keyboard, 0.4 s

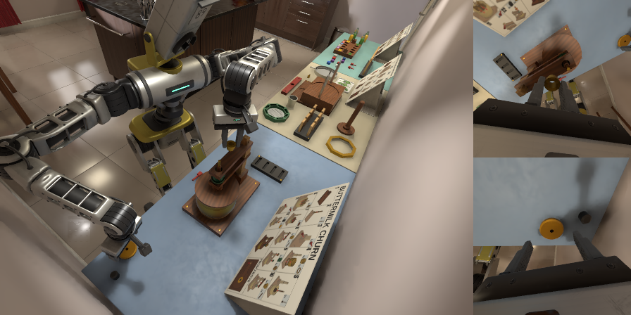R -259 736 263, -20 98 6, -33 0 -95, 80. L 39 469 474, 0 100 1, -98 0 -19, 29. Base. Camera 1581, 9 74 66, 99 -12 0

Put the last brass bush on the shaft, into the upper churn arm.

L> a25 f11 s24 x10
